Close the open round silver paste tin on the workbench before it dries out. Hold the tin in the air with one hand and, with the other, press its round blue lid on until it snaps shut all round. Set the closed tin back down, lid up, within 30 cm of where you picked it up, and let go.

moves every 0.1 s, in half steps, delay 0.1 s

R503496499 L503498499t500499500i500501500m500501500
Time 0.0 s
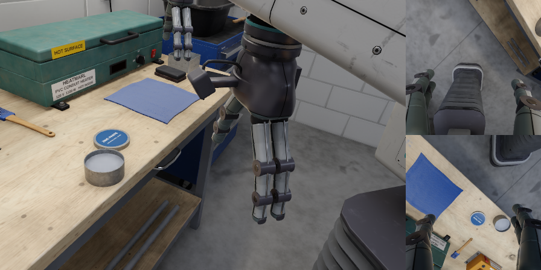C532 R489555431500600500532500405126t500425646i512574647m488574647e577488467 L519560326500600500467500595126t500575645i512426647m488426647e572520251

R494504495500496500500t500506500i500494500m500494500 L496502504507498504500t500494500i500506500m500506500
R479516489500492500500t500512500i500489500m500489500 L482508513520496510500t500488500i500512500m500512500
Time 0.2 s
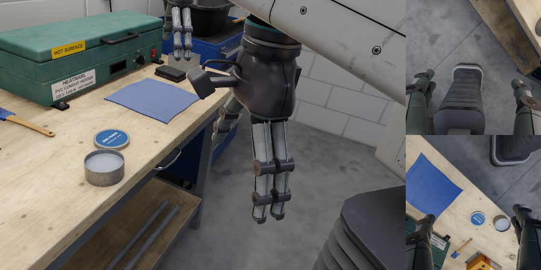C532 R489555430500600500533500406126t500427646i512572647m488572647e576489467 L518561327499600502467498594126t500573646i512428647m488428647e572520250

R459532484500486500500t500506502i500497501m500497501 L463516524535492520500t500489500i500511500m500511500
R444548478500480500500t500514503i500490502m500490502 L449526535549488527500t500491500i500511500m500511500
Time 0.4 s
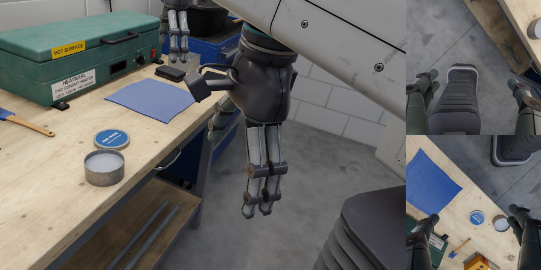C532 R485559429500600500538500407115t500434646i512566647m488566647e571489465 L514562330493599513465485593110t500564646i512437647m488437647e573524247

R434560476500476500500t500500499i500497499m500497499 L441534542558486532500t500493500i500511500m500511500
R430566474501474503500i500499499m500499499 L438540547563486534500t500494500i500511500m500511500
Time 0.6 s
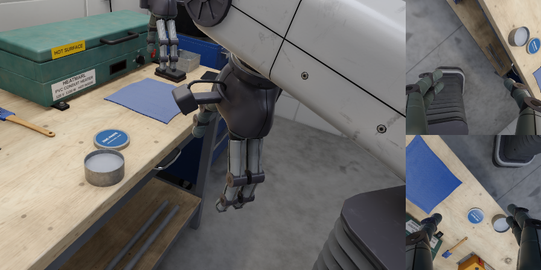C532 R477565426501600500545499411105t500440648i512561648m488561648e563491462 L507566334481593532464463586100t500560646i512443647m488443647e574532242

R432570475501474503500t500497497i500501498m500501498 L437542549565486535500t500494500i500511500m500511500
R436574477499474502500t500507501i500494501m500494501 L437546549567486536500t500494500i500511500m500511500
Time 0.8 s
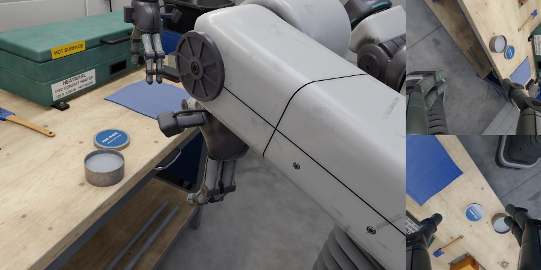C532 R470573424501600500554500416110t500436646i512563647m488563647e556494458 L500571340468580550465441573089t500556646i512450647m488450647e576542238

R441578479499474502500t500522502i500483502m500483502 L440550548565486535500t500493500i500504500m500504500
R447582480499474502500t500499500i500501500m500501500 L443556547564484537500t500492500i500504500m500504500
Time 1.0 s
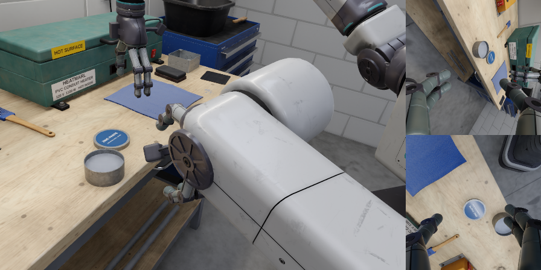C532 R463582421501600500562500421095t500444647i512556648m488556648e549498453 L493576346456562565471422555080t500552646i512455647m488455647e578555237

R455578482499476502500 L450556542559486534500t500491500i500504500m500504500
R465568485499478502500i500509498m500509498 L461552534553488529500t500502500i500501500m500501500
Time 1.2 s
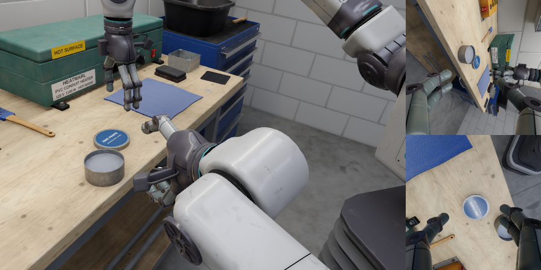C532 R458591419501600500568499427100t500441647i512558648m488558648e543503450 L487581350446541574479409536074t500547646i512457647m488457647e581569239

R476552490501482503500 L472542524540490522500t500494499i500508499m500508499
R486538493501488503500t500499499 L482534518529492517500t500500499i500502500m500502500
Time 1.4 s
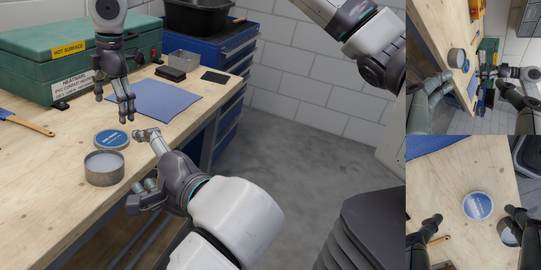C532 R455597418501600500573499432108t500437646i512562647m488562647e539506447 L483586353441525577486403521072t500547646i512458647m488458647e585582243

R494520495499494502500 L490520511519494512500t500496500
R501506498499498502500 Lt500495500i500502500m500502500
